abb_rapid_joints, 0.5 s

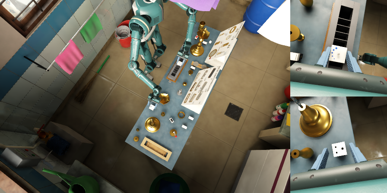R joints 17 54 -14 63 -156 74 83, 403 -670 831, 0 -53 -85, -100 -2 0, 61. L joints 72 2 -112 69 -84 35 -30, 438 -132 824, -1 -51 -86, -100 2 -1, 44. Torso joints 469. Base. Camera 641 -1022 2437, -20 24 -95, 87 49 -6
T_ROB_R: MoveAbsJ [16.6,53.7,-14.1,63.5,-155.8,74.2,82.7], vmax, fine, tool0;
T_ROB_R: g_MoveTo 60.6;
T_ROB_L: MoveAbsJ [72.1,1.9,-112.1,68.7,-83.8,35.0,-29.7], vmax, fine, tool0;
T_ROB_L: g_MoveTo 43.9;
Set_torso [469.2];
Set_base [0.0,0.0,0.0];

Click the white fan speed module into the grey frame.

T_ROB_R: MoveAbsJ [16.7,53.7,-14.1,63.4,-155.8,74.2,82.6], vmax, fine, tool0;
T_ROB_L: MoveAbsJ [71.9,1.7,-112.3,68.4,-84.1,34.9,-29.5], vmax, fine, tool0;
T_ROB_L: g_MoveTo 38.1;
Set_torso [468.2];
Set_base [0.1,-0.1,0.0];
